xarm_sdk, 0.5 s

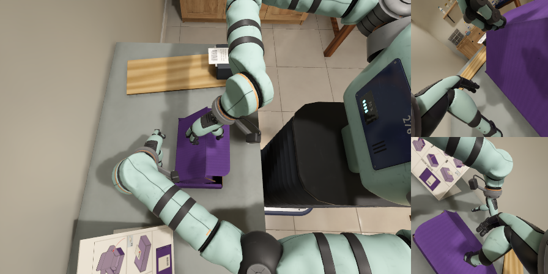R 444 5 1018, -10 3 -99, 98 16 -10, 46, tips 13 10 104, 18 69 105, 4 68 106. L 584 19 929, 0 0 -100, -4 100 0, 81, tips 12 11 103, 18 -90 104, 3 -90 105. Base. Camera 445 182 1533, 1 -33 -94, -100 -3 0
right.set_servo_cartesian([444.2, 4.8, 1017.6, -174.4, -2.9, 98.9])
right.set_gripper_position(483)
right.move_thumb(12.6, 10.1, 104.3)
right.move_index(17.5, 68.6, 105.2)
right.move_middle(3.7, 68.4, 105.6)
left.set_servo_cartesian([584.0, 19.2, 928.6, 180.0, 0.2, -177.7])
left.set_gripper_position(850)
left.move_thumb(12.4, 10.9, 103.1)
left.move_index(17.7, -89.5, 104.1)
left.move_middle(3.4, -89.6, 105.1)
base.move(0.0, 0.0, 0.0)

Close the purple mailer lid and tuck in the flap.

right.set_servo_cartesian([431.8, 4.4, 999.8, -181.4, -2.5, 99.2])
right.set_gripper_position(485)
right.move_thumb(12.7, 9.9, 104.3)
right.move_index(17.5, 68.8, 105.2)
right.move_middle(3.7, 68.5, 105.6)
left.set_servo_cartesian([569.3, 19.4, 884.8, 180.0, 0.2, -177.8])
left.move_thumb(12.4, 10.9, 103.3)
left.move_index(17.7, -89.6, 104.4)
left.move_middle(3.4, -89.7, 105.0)
